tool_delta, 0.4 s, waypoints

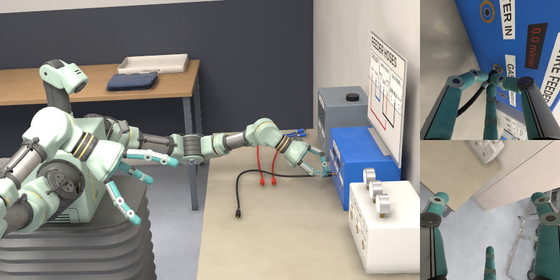R -159 530 1107, 78 62 3, 21 -23 -95, 142, tips 0 -82 147, 71 41 147, -71 41 147. L 329 813 1734, 79 58 -21, 62 -74 27, 8, tips 0 9 143, 13 -4 145, -13 -5 145. Base. Camera 880, -2 36 93, 100 6 0

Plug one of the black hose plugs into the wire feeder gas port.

R500500500 L499508510500500500492t500495497i476505486m521507487 B500500500
